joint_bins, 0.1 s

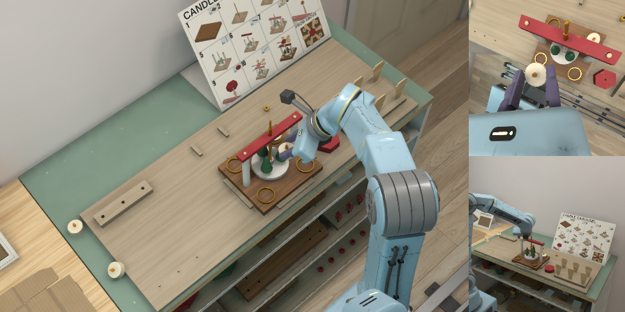R joints 26 3 -8 119 31 64 70, 452 -122 219, 50 38 -77, 54 -84 -6, 36. Torso joints 452. Base. Camera -111 452 1400, 44 -32 -84, -65 -76 -5

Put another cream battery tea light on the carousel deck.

135 139 126 133 143 125 101 0 128 128 128 128
